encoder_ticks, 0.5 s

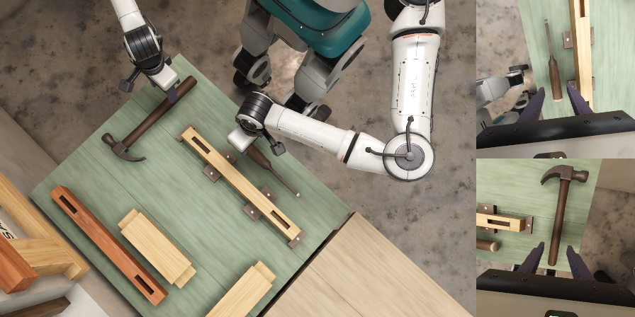R joints 81 30 -98 97 -99 79 68, 451 -113 107, 0 0 -100, 1 -100 0, 58. L joints 80 43 -99 114 -103 79 163, 393 160 108, 0 0 -100, 100 0 0, 56. Torso joints 388. Base. Camera 612 318 1144, -15 -14 -98, -69 72 0
2968,2391,939,3152,918,2945,2817,58,2959,2532,926,3341,874,2944,3901,56,388,0,0,2048

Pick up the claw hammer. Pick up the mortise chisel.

2929,2379,917,3124,878,2909,2822,47,2926,2520,891,3312,833,2898,3906,51,389,0,0,2048
